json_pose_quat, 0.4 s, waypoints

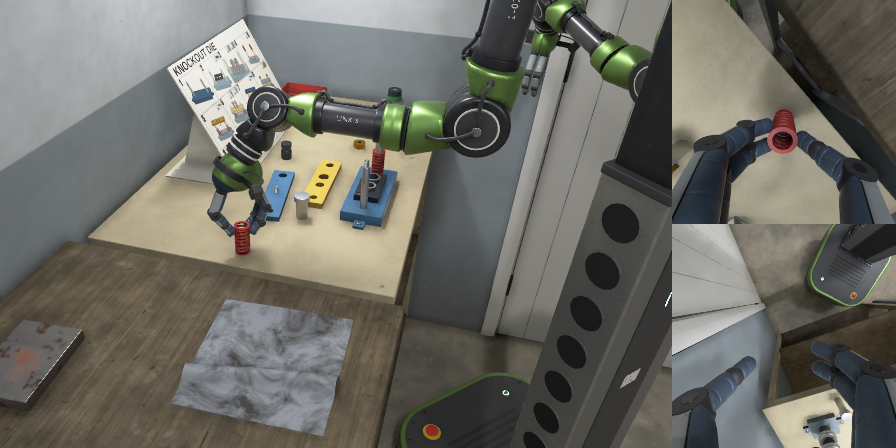R 446 -300 168, 0 0 -100, -50 87 0, 60, tips 0 -39 145, 12 38 146, -12 38 146. L 338 560 58, 0 0 -100, 4 100 0, 22, tips 0 20 145, 12 -20 147, -12 -18 146. Base. Camera -510 874 671, 70 -44 -56, -50 -86 4
{"right": {"position": [0.446, -0.300, 0.168], "rotation": [0.001, -0.258, 0.966, 0.002], "gripper": 0.060, "thumb": [0.000, -0.039, 0.145], "index": [0.012, 0.038, 0.146], "middle": [-0.012, 0.038, 0.146]}, "left": {"position": [0.338, 0.560, 0.058], "rotation": [0.000, -0.019, -1.000, -0.001], "gripper": 0.022, "thumb": [0.000, 0.020, 0.145], "index": [0.012, -0.020, 0.147], "middle": [-0.012, -0.018, 0.146]}, "base": [0.000, 0.000, 0.000]}

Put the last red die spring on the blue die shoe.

{"right": {"thumb": [0.000, -0.040, 0.145], "index": [0.012, 0.037, 0.146], "middle": [-0.012, 0.037, 0.146]}, "left": {"position": [0.338, 0.529, 0.129], "rotation": [0.000, -0.032, -0.999, -0.001], "gripper": 0.007, "thumb": [0.000, 0.013, 0.143], "index": [0.012, -0.012, 0.145], "middle": [-0.012, -0.013, 0.145]}}
